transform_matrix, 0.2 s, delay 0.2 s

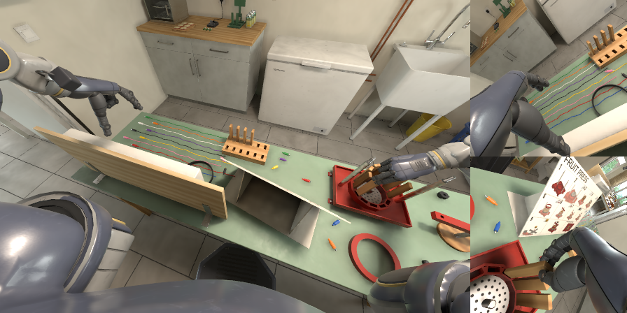R 450 -470 957, 21 14 -97, -37 93 5, 7, tips 15 36 124, 23 58 125, 7 57 126, -10 42 56, -22 42 51. L 402 380 1172, 0 0 -100, -98 18 0, 96, tips 15 12 123, 23 -106 124, 6 -106 125, -10 -40 66, -21 -39 60. Base. Camera 105 11 1470, 58 9 -81, 15 -99 0
right matrix: -0.904 -0.370 0.213 0.450 -0.346 0.928 0.141 -0.470 -0.250 0.054 -0.967 0.957; gripper: 0.007; thumb: 0.015 0.036 0.124; index: 0.023 0.058 0.125; middle: 0.007 0.057 0.126; ring: -0.010 0.042 0.056; little: -0.022 0.042 0.051
left matrix: -0.175 -0.985 -0.002 0.402 -0.985 0.175 -0.001 0.380 0.001 0.002 -1.000 1.172; gripper: 0.096; thumb: 0.015 0.012 0.123; index: 0.023 -0.106 0.124; middle: 0.006 -0.106 0.125; ring: -0.010 -0.040 0.066; little: -0.021 -0.039 0.060
base: 0.000 0.000 0.000

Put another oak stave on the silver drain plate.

right matrix: -0.901 -0.381 0.209 0.451 -0.358 0.923 0.138 -0.469 -0.246 0.049 -0.968 0.948; gripper: 0.000; thumb: 0.017 0.054 0.118; index: 0.022 0.049 0.122; middle: 0.006 0.048 0.122; ring: -0.011 0.043 0.056
left matrix: -0.175 -0.985 -0.003 0.402 -0.985 0.175 -0.001 0.380 0.001 0.002 -1.000 1.172
